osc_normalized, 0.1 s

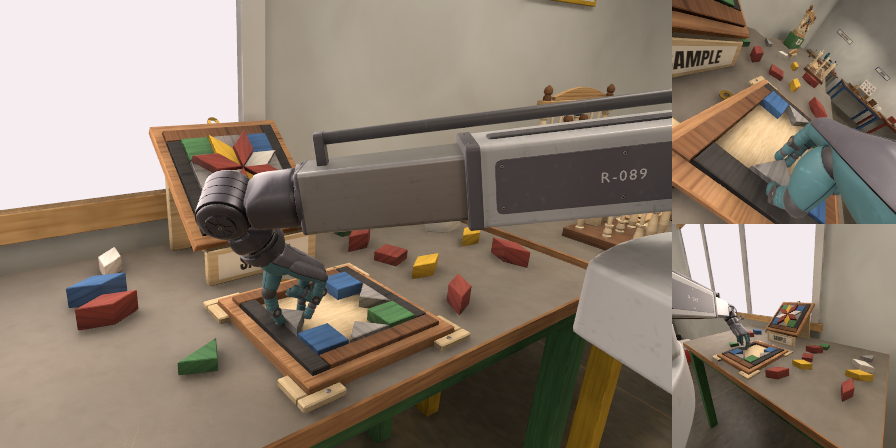R 420 443 884, 2 -2 -100, 23 -97 2, 29, tips 15 23 122, 24 67 123, 6 68 123, -7 28 65, -17 31 56. Base. Camera -231 677 1281, 85 -39 -34, -40 -91 5

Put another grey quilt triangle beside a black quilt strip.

[-0.002, 0.002, 0.000, 0.000, 0.000, 0.000, 0.33, 0.000, 0.000, 0.000, 0.000, 0.000, 0.000, 0.000, 0.006, 0.002, 0.000, 0.000, 0.000, 0.000, 0.000, 0.000, 0.000, 0.000, 0.000]
